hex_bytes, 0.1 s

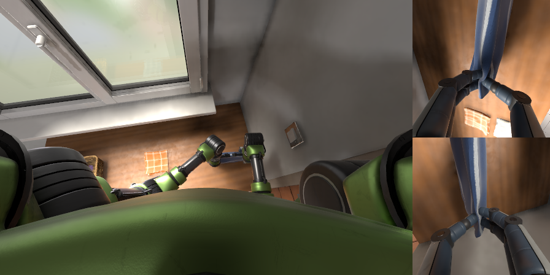R 216 908 246, -4 95 30, -11 -30 95, 0, tips 0 -14 145, 12 3 146, -12 4 146. L 36 908 226, -5 95 31, 11 31 -94, 0, tips 0 10 142, 12 -5 146, -12 -9 146. Base. Head 0 69. Camera 1071, 0 93 36, 100 0 0

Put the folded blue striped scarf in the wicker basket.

8477E47947C07E9827FFF8008008008008008008008008007B781279E85B811811FFF800800800800800800800800800800800800800800
